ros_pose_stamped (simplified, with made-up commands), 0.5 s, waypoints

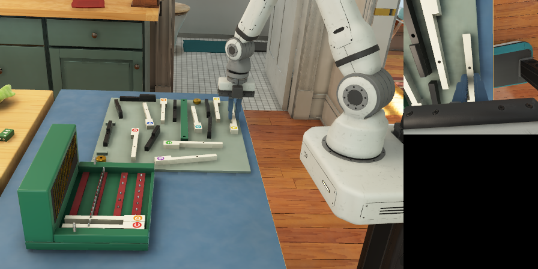R 319 -311 909, 0 0 -100, -99 10 0, 11. Camera 647 1046 1571, -15 -87 -47, -99 14 5
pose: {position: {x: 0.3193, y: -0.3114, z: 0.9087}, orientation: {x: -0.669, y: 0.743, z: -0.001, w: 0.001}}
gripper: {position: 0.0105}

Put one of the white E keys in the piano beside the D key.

pose: {position: {x: 0.3280, y: -0.2989, z: 0.9680}, orientation: {x: -0.682, y: 0.731, z: -0.001, w: 0.001}}
gripper: {position: 0.0000}
